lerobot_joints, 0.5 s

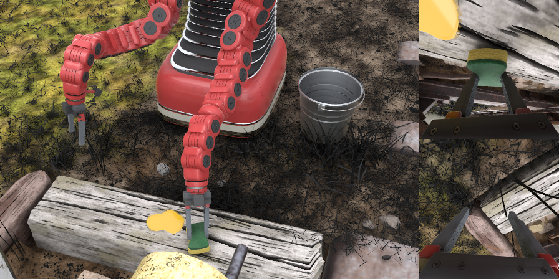R joints -4 9 32 23 59 -36 41, 584 -338 177, 20 -7 -98, 58 81 6, 80. L joints -27 15 13 9 0 -17 43, 765 180 64, 56 21 -81, -48 87 -10, 42. Torso joints 18. Camera 1652 580 1342, -69 -27 -67, -35 94 -2
{"right_j1.pos": -3.6, "right_j2.pos": 9.4, "right_j3.pos": 31.5, "right_j4.pos": 23.3, "right_j5.pos": 59.0, "right_j6.pos": -36.2, "right_j7.pos": 40.5, "right_grip.pos": 100, "left_j1.pos": -26.6, "left_j2.pos": 14.7, "left_j3.pos": 13.3, "left_j4.pos": 9.2, "left_j5.pos": -0.3, "left_j6.pos": -17.4, "left_j7.pos": 43.5, "left_grip.pos": 52, "t1.pos": 17.7}

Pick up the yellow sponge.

{"right_j1.pos": -3.6, "right_j2.pos": 9.4, "right_j3.pos": 31.5, "right_j4.pos": 23.3, "right_j5.pos": 58.9, "right_j6.pos": -36.1, "right_j7.pos": 40.5, "right_grip.pos": 100, "left_j1.pos": -16.4, "left_j2.pos": 11.8, "left_j3.pos": 11.9, "left_j4.pos": 15.3, "left_j5.pos": 16.8, "left_j6.pos": -23.1, "left_j7.pos": 8.0, "left_grip.pos": 48, "t1.pos": 17.8}
